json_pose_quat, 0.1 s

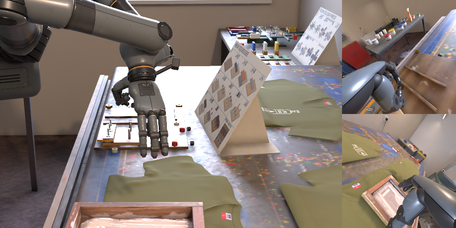R 320 -478 192, 0 1 -100, -17 -99 -1, 96, tips 17 -13 122, 29 106 123, 6 107 125, -18 107 121. L 448 123 78, 15 9 -98, 71 -70 4, 4, tips 17 -31 108, 25 -59 109, 6 -45 65, -14 -43 57. Base. Camera -84 -1615 657, 35 88 -32, 93 -37 0
{"right": {"position": [0.320, -0.478, 0.192], "rotation": [0.004, -0.997, 0.083, 0.002], "gripper": 0.096, "thumb": [0.017, -0.013, 0.122], "index": [0.029, 0.106, 0.123], "middle": [0.006, 0.107, 0.125], "ring": [-0.018, 0.107, 0.121]}, "left": {"position": [0.448, 0.123, 0.078], "rotation": [0.015, -0.919, -0.384, -0.086], "gripper": 0.004, "thumb": [0.017, -0.031, 0.108], "index": [0.025, -0.059, 0.109], "middle": [0.006, -0.045, 0.065], "ring": [-0.014, -0.043, 0.057]}, "base": [0.000, 0.000, 0.000]}

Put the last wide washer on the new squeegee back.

{"left": {"position": [0.408, 0.102, 0.072], "rotation": [0.020, -0.902, -0.424, -0.081], "gripper": 0.000, "thumb": [0.018, -0.035, 0.106], "index": [0.025, -0.055, 0.107], "middle": [0.006, -0.044, 0.065], "ring": [-0.013, -0.042, 0.058]}}
